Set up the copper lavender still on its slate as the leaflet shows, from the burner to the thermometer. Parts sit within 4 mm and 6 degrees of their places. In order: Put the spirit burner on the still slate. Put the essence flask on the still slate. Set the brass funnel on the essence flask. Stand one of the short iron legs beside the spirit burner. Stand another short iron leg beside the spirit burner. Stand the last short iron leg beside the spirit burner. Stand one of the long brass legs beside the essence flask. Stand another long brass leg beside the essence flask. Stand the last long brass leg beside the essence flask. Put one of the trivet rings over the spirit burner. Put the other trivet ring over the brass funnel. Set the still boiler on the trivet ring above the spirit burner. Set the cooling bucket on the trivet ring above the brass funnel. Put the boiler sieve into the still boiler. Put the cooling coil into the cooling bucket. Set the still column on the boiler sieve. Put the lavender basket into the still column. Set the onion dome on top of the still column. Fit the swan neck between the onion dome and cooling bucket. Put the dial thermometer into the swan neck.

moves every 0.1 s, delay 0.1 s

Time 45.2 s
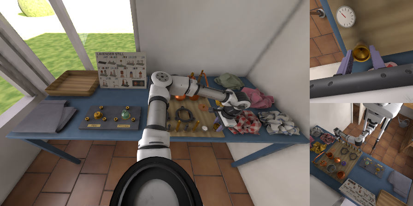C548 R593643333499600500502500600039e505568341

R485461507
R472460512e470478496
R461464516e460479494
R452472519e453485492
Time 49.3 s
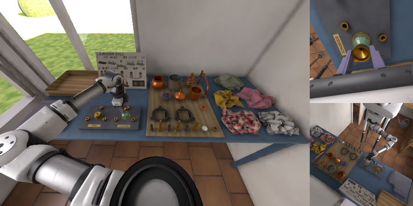C548 R450632357499600499502501600039e413571275

hold
hold
R500502500500500500515
hold
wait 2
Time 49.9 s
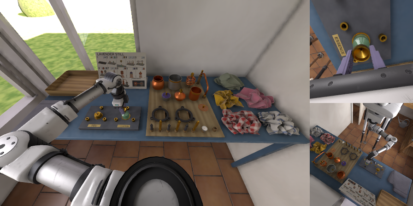C548 R450633357500600500502500600039e413572275

hold
hold
R500495500
R500487500e501490500
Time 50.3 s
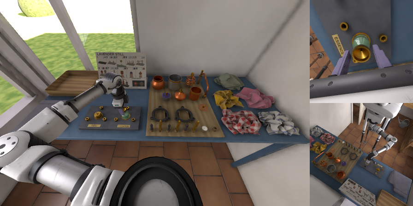C548 R450633357500600499502501600054e413572275

R506481497e501486499
R516478491
R528483484500500500482
R539490478
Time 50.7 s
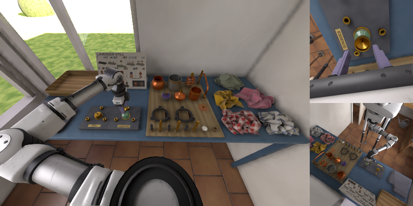C548 R455626355499600500502500600054e413568275

R546497474e502494503
R549501473e504493508
R549502473e504495511
R549503474e505496515
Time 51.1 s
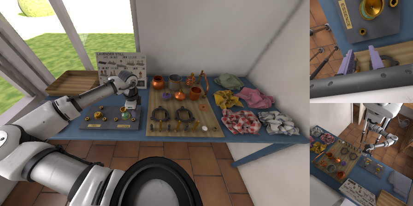C548 R473624344499600500502500600036e414565276

R546504475e506497517
R541505477e507499519
R531506482e506500516
R519509489e504501511
